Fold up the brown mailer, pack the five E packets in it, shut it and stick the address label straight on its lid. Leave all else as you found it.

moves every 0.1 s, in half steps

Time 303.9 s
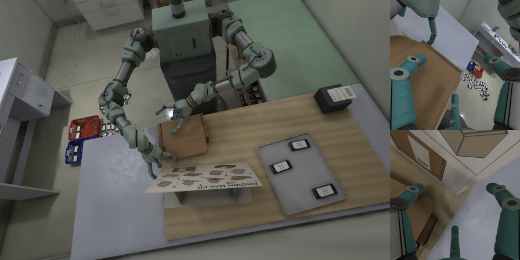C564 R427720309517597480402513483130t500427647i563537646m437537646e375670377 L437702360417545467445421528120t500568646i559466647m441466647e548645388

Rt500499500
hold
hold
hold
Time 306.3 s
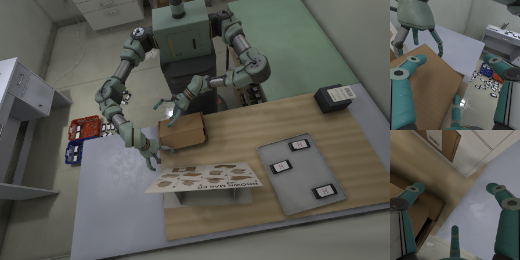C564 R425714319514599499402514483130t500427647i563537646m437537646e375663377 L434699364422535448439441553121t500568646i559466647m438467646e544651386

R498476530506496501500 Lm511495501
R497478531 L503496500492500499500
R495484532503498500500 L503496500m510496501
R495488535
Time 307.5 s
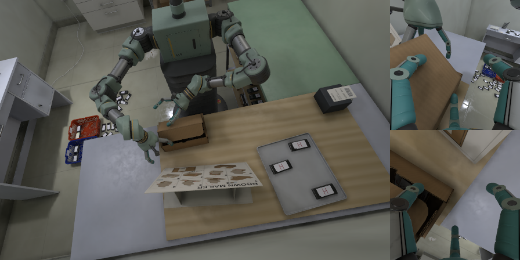C564 R423711327514599502403514482130t500427647i563537646m437537646e369661379 L434699365422533447439444556119t500568646i559466647m444465646e544652386

L502496499
R502496506 L503496497501500502500m503501501
L502498496507500502500
R501494507e503510500 L502498493511500504500
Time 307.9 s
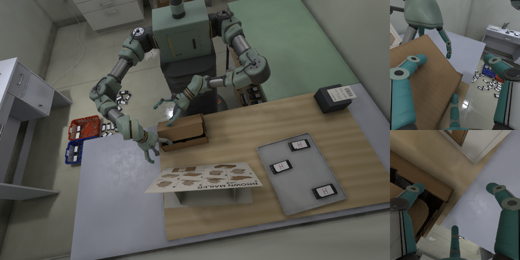C564 R423711327513599502403514482130t500428647i563537646m437537646e369661379 L434699364422533447439443555119t500568646i559467647m442466647e544652386

Rt500499499e503510500 L502498490515500503500m503501500
R502494509 L504500489518500503500
L506502488521500504500i501496499m502500500
L506504488521500504500i501494499
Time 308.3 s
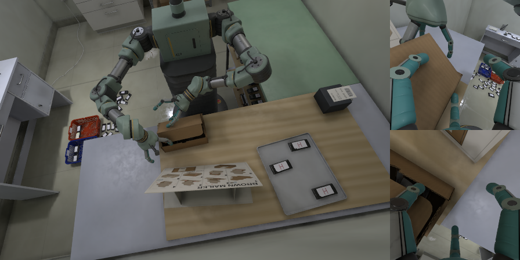C564 R423711328513599502402513483129t500428647i563537646m437537646e369662379 L434699363421536450440437550116t500568646i558471647m444467647e545650386

R503494503t500498499 L504504486522500502500i502493499m500499500
R503494500t500498499 L506504488524500504500i502492499m499499500
R503494495 L506504488524500504500i502492500
R504494492 L504504489522498505500m499498500
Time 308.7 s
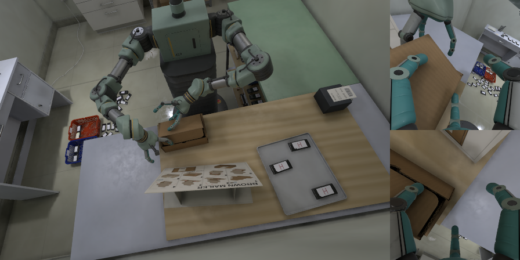C564 R423710328513599502403514482130t500427646i563537646m437537646e369662379 L435700361420540455442430541118t500568646i559468646m443467647e546648387

R506492488t500499500 L504504489522498505500i502493500m499498500
R506488482 L504504489525500506500m499498499
R503480475497498500500 L506506488528500506500i500494499
R496466470493500498500t500501501 L504506486529500505500i499497499m499500499
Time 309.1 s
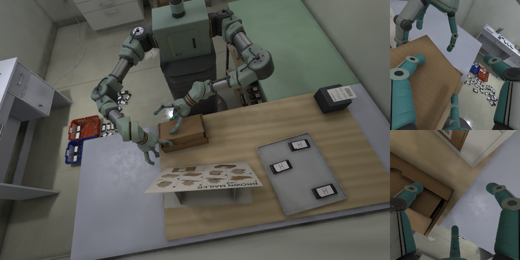C564 R424709325514599502403514482131t500426646i563537646m437537646e372660378 L435701359419544461444424532121t500568646i560464647m442465646e547647387

R487454472490500498500 L504508486531500506500m499501500
R482446478490500498500 L504510486532500505500i499498499
R477442488492500499500 L504510489531500506500i500498500
R475442497492500499500 L504508489529500505500i500499500
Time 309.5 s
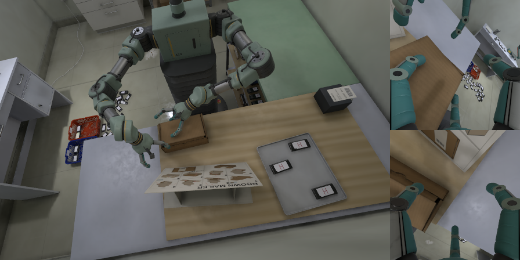C564 R421701320515599498403514481130t500427647i563537646m437537646e371656378 L436703356418547469446418517121t500568646i559464646m441466646e546644387

R473444501 L504508492525500506500i500499500
R473448504494500499500 L502506493522500505500i500499500
R477454503 L502506496518500503500i500499500
R480458503497500500500 L502504499513500503500
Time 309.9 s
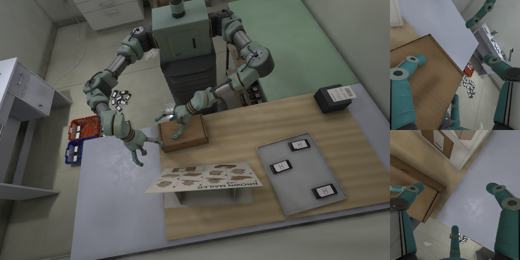C564 R417693320515599494403514480130t500427647i563537646m437537646e368651380 L436704355417549475448415506121t500568646i559465646m441466646e545643387

R483464504497500500500 L502504499510500502500
R488470504497500500500
R491478505 L501498504501500502500i499498500
R495484504 L499494508494500499500
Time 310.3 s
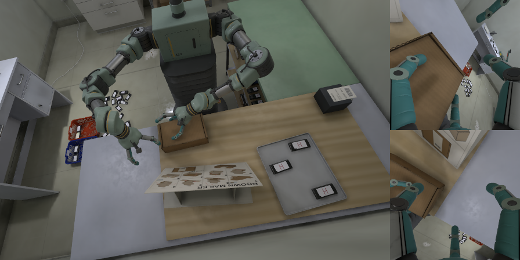C564 R414688320516599493403514480130t500427647i563537646m437537646e366648381 L436705354416549477449414503120t500568646i559466646m441466646e545643387

R497490503 L501480514487500497500
R500492503 L504462525481500495500
L517446530476500496500i500501500
L532436533479500496500
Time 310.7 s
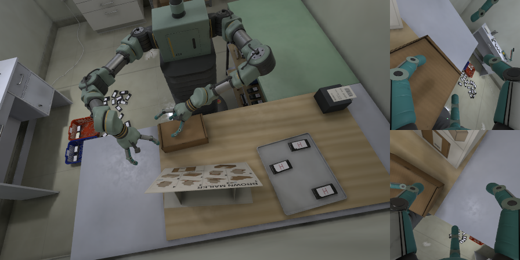C564 R413687320516599493403514480130t500427647i563537646m437537646e366647381 L437701357417549472447416511121t500568646i558464646m441466646e547640388

L551434531483500498500i501502500
L567436526
L576444521493500498500i500501500
L578448517
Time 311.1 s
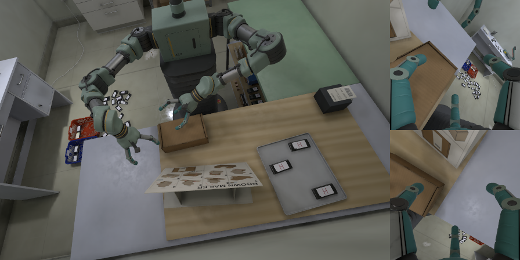C564 R413687320516599493403514480130t500427647i563537646m437537646e366647381 L446690361418547468446418517120t500568646i559466646m441466646e556632395

L567456516497502500500
L550466511
L530478509
L517488505
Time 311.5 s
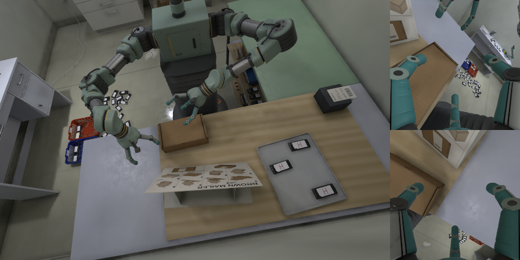C564 R413687320516599493403514480130t500427647i563537646m437537646e366647381 L456685363418547468446418518120t500568646i559466646m441466646e564626402

hold
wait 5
L501498502
hold
hold
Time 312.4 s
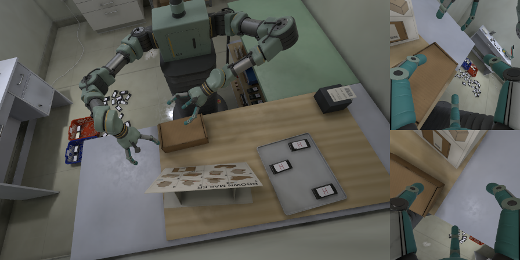C564 R413687320516599493403514480130t500427647i563537646m437537646e366647381 L456684363418547468446418518120t500568646i559466646m441466646e565625402

Rt500508500i492495500m508496500 L515498503499498498500t500492500i492504500m508504500
Rt500512500i489494500m511494500 L535496502t500488500i489506500m511506500
R502496506498502501500i489494500m510494500 L571496502499496498500t500489500i489506500m511506500
R503496507498504501500t500507500i489494500m510494500 L605496503499496498500t500493500i489506500m511506500
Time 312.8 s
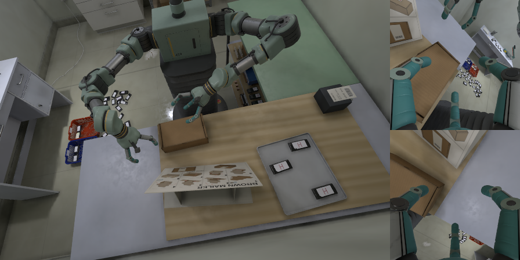C564 R413687320515599493403514480109t500437647i554531646m446531646e366647381 L461684362418547467445418518099t500557646i550471646m450471646e568624405

R509498511500510503500t500504500i489493500m511494500 L639496504497494497500t500496500i489506500m511506500
R513498516501516502500t500504500i489493500m511494500 L663494505497494497500t500496500i489506500m511506500
R517498525503522503500t500506500i489494500m510494500 L673494505499492496500t500494500i490506500m510506500
R518498529503526503500t500508500i489494500m510494500 L673496505499492496500t500492500i490506500m510506500
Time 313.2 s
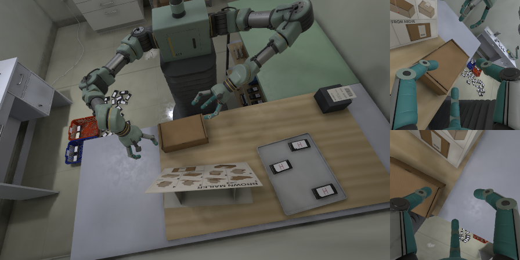C564 R415687322514599492402513488086t500443647i541524646m458525647e366648381 L486684363420548463443419517076t500552646i537478646m463478646e584622422

R519500531503528503500t500509500i490494500m510494500 L653496505499494496500t500488500i490506500m510506500
R517500527503526503500t500509500i490494500m510494500 L629498507499494496500t500488500i490506500m510506500e556522586
R517500525501524504500t500511500i490494500m510494500 L610498506499494496500t500488500i490506500m510506500e550536575
R517500527502526506500t500512500i495497500m509495500 L616500510498492494500t500488500i496503500m504503500e554556580
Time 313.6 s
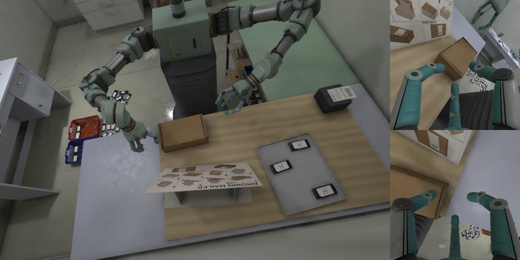C564 R418687326510599491401511504060t500454647i529517646m469518647e365648381 L510684363423549460441421516049t500538646i526485647m474485647e594625438

R522500534502532506500t500512500i496498500m504497500 L637500518497490493500t500488500i496502500m504503500e559570599
R526500538505538506500t500513500i497499500m504498500 L658502527497488493500t500498500i495503499m505503499e560586616
R529500543505542506500t500504499i494497499m505497499 L669506538497484490500t500489496i481511492m519511492e554602628
R529500543505542506500t500512496i481489493m519489493 L670508546497482490500t500498499i498501499m502501499e543622627
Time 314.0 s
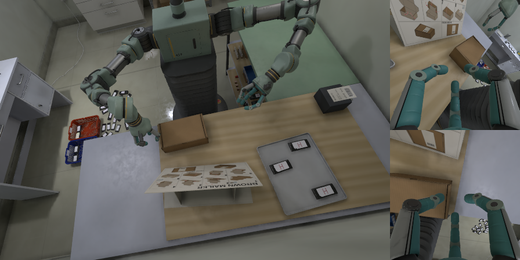C564 R422688332505600492403507524042t500469647i524514646m476514646e367649381 L535684366427551454438423514030t500528646i518490645m482490645e604638457

R529500543503542507500t500504499i497498499m503498499 L670510548496480488500t500488496i490506495m510506495e530628617
R528502541503542507500t500513497i490494496m511494495 L669510551496480488500t500501502i509495504m491494504
R527502543503542507500t500498502i510505503m490506503 L671510553496480488500e504594592
R525502541504542505500i508505503 L671508553496480488500e496566578
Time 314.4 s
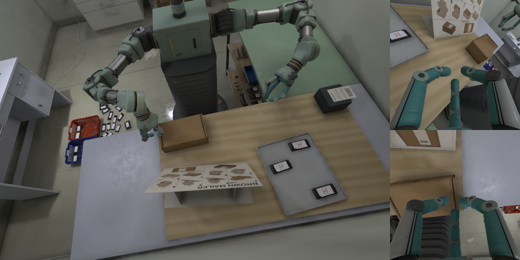C564 R427688339499600493412502547021t500478644i515509643m485509643e370649379 L564686374436553445432427508027t500523645i518490645m482490645e608659477

R525502541504542505500 L669508554494480487500
R526502538504540505500e524492491 L669510557494480487500
R523500535505536506500e527484492 L666510559495476484500m499500500
R521498532502532506500e525480493 L664514563493472482500
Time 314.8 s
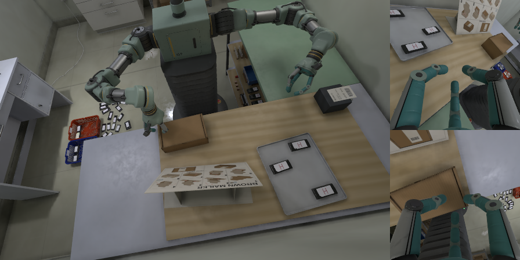C564 R431689345494600496425498566039t500472646i524514646m476514646e373648378 L593689383447556436427432501033t500525646i521488646m479487646e606668488

R516498526501526504500 L659516567492468481500e486526553
R509498521501520502500 L657520571491466479500e483522555
R505500516501514502500 L655522575490462478500e483524549
L654524576488460476500e482528545
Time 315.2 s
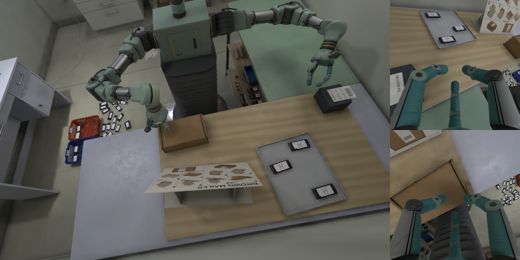C564 R434689349492600498434496575040t500472647i524514646m476514646e375646377 L620693394467557425421440489034t500525646i521488646m478487646e604673497

L655526578488458476500e483528539
L652526578488458476500e485526530
R498498501 L651526576490458478500e488524520
R498498501 L638524569491462479500e492520509
